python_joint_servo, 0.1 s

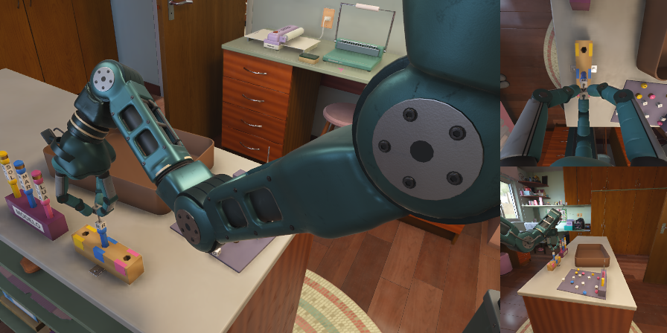R joints 29 40 83 40 -106 122, 552 -186 151, 0 0 -100, -70 -72 0, 13, tips 0 -15 152, 13 8 151, -12 7 152. Torso joints 673. Base. Camera 158 244 614, 20 -80 -56, -96 -28 6
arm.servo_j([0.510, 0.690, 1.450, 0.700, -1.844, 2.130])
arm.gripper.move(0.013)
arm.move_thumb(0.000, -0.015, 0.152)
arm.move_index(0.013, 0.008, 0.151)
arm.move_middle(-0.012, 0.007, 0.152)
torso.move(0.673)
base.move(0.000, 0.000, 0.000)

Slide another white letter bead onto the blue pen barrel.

arm.servo_j([0.510, 0.666, 1.423, 0.692, -1.804, 2.095])
arm.gripper.move(0.000)
arm.move_thumb(0.000, -0.011, 0.151)
arm.move_index(0.009, 0.004, 0.149)
arm.move_middle(-0.006, 0.003, 0.149)
